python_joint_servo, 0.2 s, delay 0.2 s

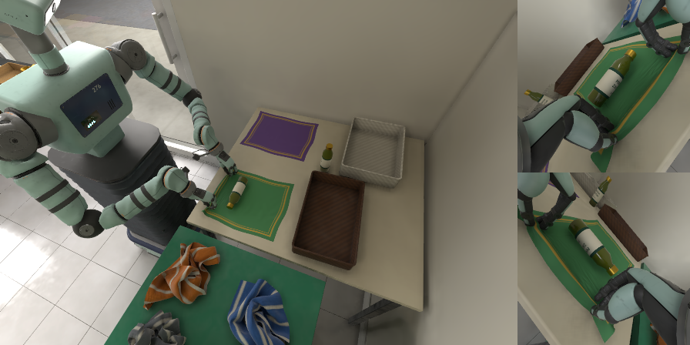R joints 30 18 -46 100 27 -90 77, 461 -39 13, 2 1 -100, 99 13 2, 5, tips 12 28 105, 18 47 105, 4 44 105. L joints 25 31 -41 106 32 -82 70, 465 129 13, 2 -1 -100, -99 14 -2, 5, tips 12 -27 105, 18 -44 106, 4 -44 106. Torso joints 247. Base. Camera 871 -389 838, -28 54 -79, 92 38 -7
right.servo_j([0.528, 0.313, -0.809, 1.737, 0.468, -1.566, 1.345])
right.gripper.move(0.005)
right.move_thumb(0.012, 0.028, 0.105)
right.move_index(0.018, 0.047, 0.105)
right.move_middle(0.004, 0.044, 0.105)
left.servo_j([0.441, 0.539, -0.711, 1.852, 0.561, -1.436, 1.220])
left.gripper.move(0.005)
left.move_thumb(0.012, -0.027, 0.105)
left.move_index(0.018, -0.044, 0.106)
left.move_middle(0.004, -0.044, 0.106)
torso.move(0.247)
base.move(0.000, 0.000, 0.000)

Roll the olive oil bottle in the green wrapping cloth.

right.servo_j([0.532, 0.312, -0.811, 1.725, 0.463, -1.554, 1.343])
right.gripper.move(0.000)
right.move_thumb(0.012, 0.037, 0.104)
right.move_index(0.018, 0.039, 0.105)
right.move_middle(0.004, 0.039, 0.105)
left.servo_j([0.442, 0.539, -0.711, 1.847, 0.559, -1.431, 1.218])
left.gripper.move(0.000)
left.move_thumb(0.015, -0.052, 0.095)
left.move_index(0.016, -0.027, 0.098)
left.move_middle(0.004, -0.034, 0.101)
